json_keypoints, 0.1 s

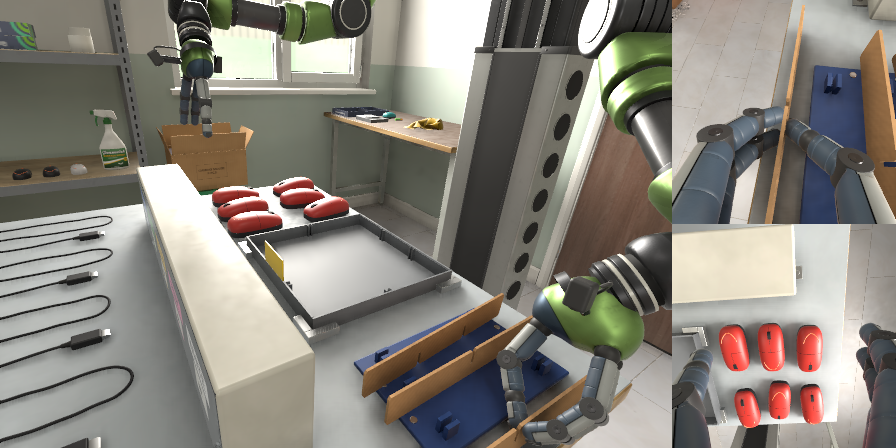R 638 -205 203, 10 0 -99, 3 -100 0, 126, tips 0 -75 146, 12 74 147, -12 74 147. L 501 489 30, 68 13 -72, 9 -99 -10, 0, tips 0 9 146, 12 -8 147, -12 -8 147. Camera 792 585 333, -49 -77 -41, -85 52 4
{"right": {"points": [625.5, -205.7, 322.9, 635.9, -132.3, 203.5, 639.9, -278.4, 203.5], "thumb": [0.0, -74.8, 145.6], "index": [11.5, 73.6, 146.7], "middle": [-11.5, 73.6, 146.7]}, "left": {"points": [419.2, 473.0, 116.4, 501.9, 478.6, 29.0, 500.2, 498.4, 31.0], "thumb": [0.0, 8.6, 145.6], "index": [11.5, -7.6, 146.8], "middle": [-11.5, -7.7, 146.9]}}

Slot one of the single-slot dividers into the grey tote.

{"right": {"points": [625.7, -205.6, 322.8, 636.2, -132.2, 203.5, 640.2, -278.2, 203.5]}, "left": {"points": [419.5, 473.1, 116.4, 502.0, 478.7, 28.9, 500.3, 498.5, 30.9], "thumb": [0.0, -17.6, 128.6], "index": [11.5, 13.4, 135.4], "middle": [-11.5, 13.4, 135.4]}}
